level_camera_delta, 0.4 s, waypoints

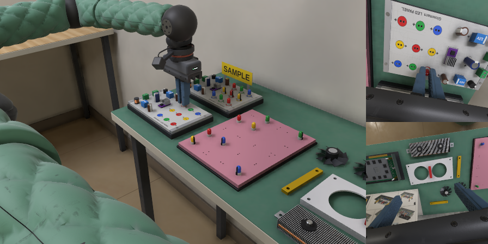R 310 212 419, 0 100 0, -68 0 74, 110. L -20 431 867, 0 100 0, -60 0 80, 8. Base. Camera 459, -3 50 87, 100 5 0

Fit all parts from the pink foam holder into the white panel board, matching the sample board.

R501500500 L500500500501500500510 B500500500
